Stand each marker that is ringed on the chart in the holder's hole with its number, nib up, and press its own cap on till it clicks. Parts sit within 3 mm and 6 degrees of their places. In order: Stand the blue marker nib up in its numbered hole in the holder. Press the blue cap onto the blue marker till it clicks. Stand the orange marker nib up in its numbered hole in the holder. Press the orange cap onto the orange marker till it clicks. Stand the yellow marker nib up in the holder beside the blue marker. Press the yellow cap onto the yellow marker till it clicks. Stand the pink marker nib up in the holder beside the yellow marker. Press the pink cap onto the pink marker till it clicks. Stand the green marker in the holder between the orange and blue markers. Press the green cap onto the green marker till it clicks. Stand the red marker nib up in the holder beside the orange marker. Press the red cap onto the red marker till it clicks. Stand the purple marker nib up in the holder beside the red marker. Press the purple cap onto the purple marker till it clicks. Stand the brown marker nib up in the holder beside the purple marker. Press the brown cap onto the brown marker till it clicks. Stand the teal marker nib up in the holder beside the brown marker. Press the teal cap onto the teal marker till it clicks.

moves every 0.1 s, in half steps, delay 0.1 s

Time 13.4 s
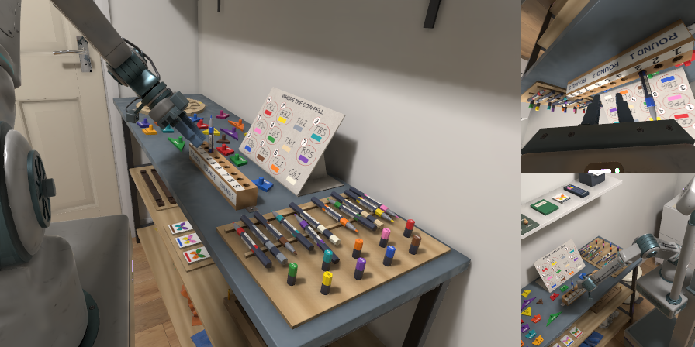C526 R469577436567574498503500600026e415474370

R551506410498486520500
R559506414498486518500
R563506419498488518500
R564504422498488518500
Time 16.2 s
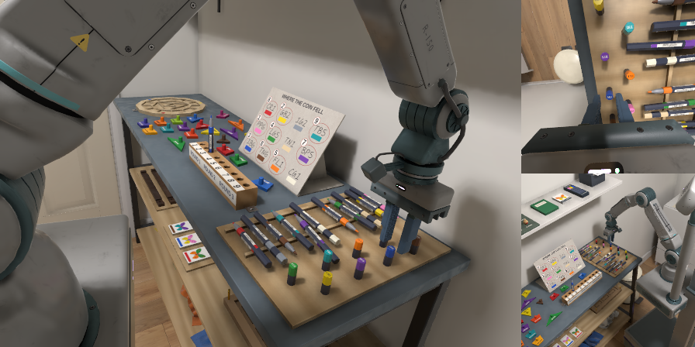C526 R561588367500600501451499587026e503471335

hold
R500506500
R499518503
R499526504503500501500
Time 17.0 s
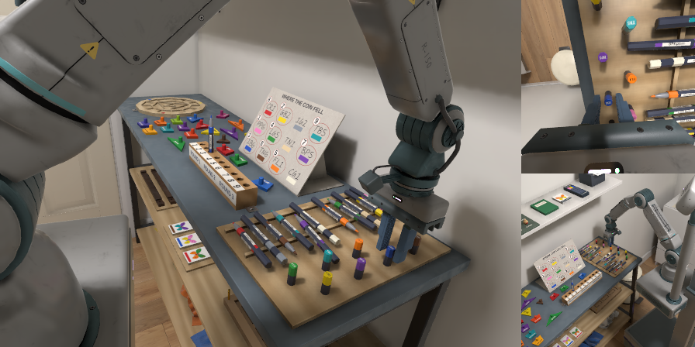C526 R561595367499600501451498587026e506474336

hold
hold
R499500498500498500474
hold
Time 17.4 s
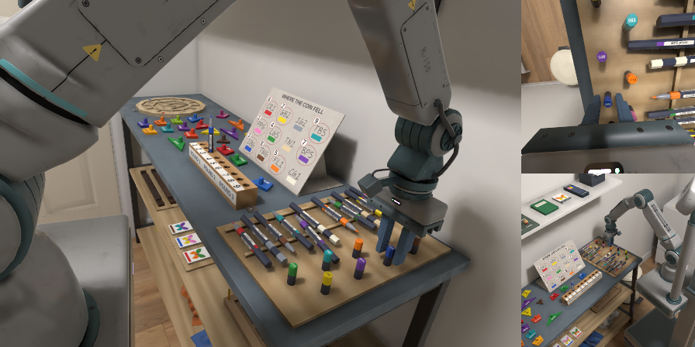C526 R561595367499600501450498587026e507475336

R500500500
hold
hold
hold
R500478500
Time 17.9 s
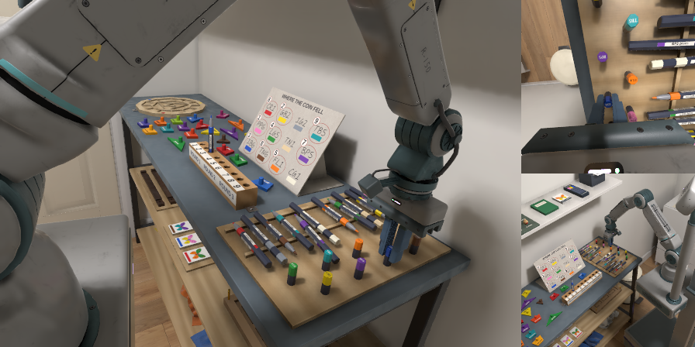C526 R561595367499600501450498586013e507475336

R495454504
R474444524
R451448549
R437458567
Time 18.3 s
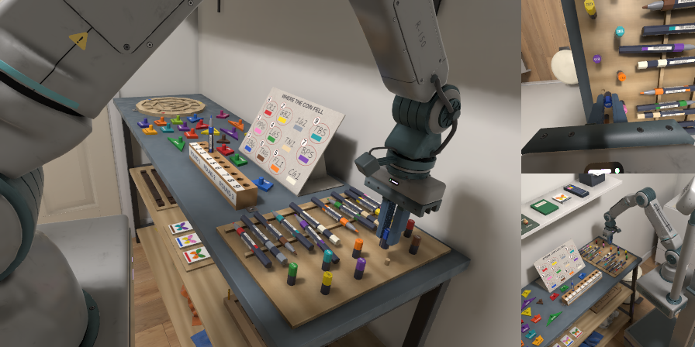C526 R556585373499600501450498586013e500469336

R430466571
R430470573
R430472571
R430472571
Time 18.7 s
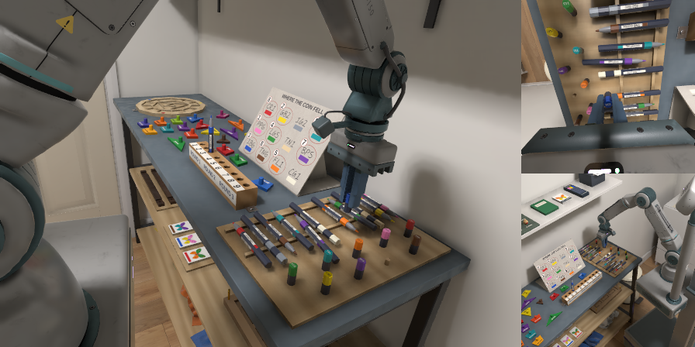C526 R541578388499600501450499586013e490464342

R430472573500502500500
R431472575
R430472573500500500500
R430472571
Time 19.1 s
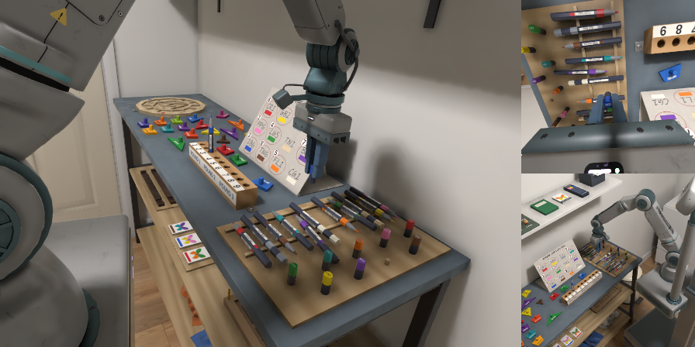C526 R526572404499600501450499587013e481462347

R430470571
R428470574
R428472574
R430472573
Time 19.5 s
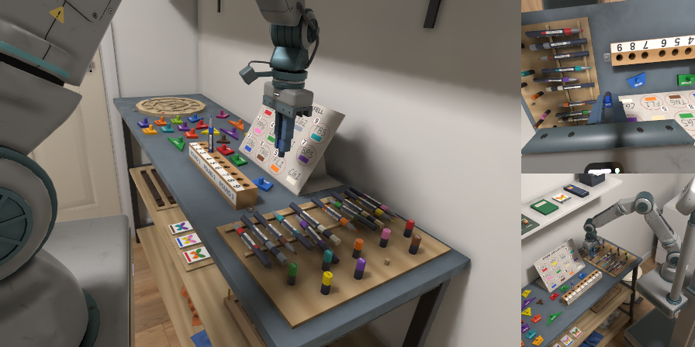C526 R510566420499600500450499587013e474462353

R430472573
R430472571
R428472572
R430472573
